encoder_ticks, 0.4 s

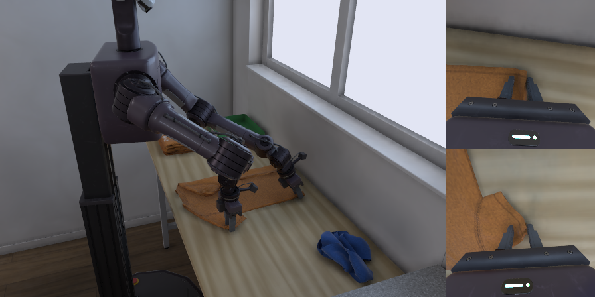R joints 67 34 -111 101 -59 -26 -39, 347 -124 14, 0 0 -100, 23 -97 0, 29. L joints 41 -1 -51 43 -11 -57 72, 651 36 17, 45 12 -89, 24 -97 -1, 27. Torso joints 820. Base. Camera 182 -1226 892, 11 88 -45, 99 -13 -1
2805,2437,787,3202,1376,1757,1599,29,2514,2040,1463,2539,1919,1397,2863,27,820,0,0,2048

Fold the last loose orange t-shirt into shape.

2800,2428,787,3199,1378,1752,1604,14,2510,2046,1473,2540,1909,1401,2860,12,820,0,0,2048
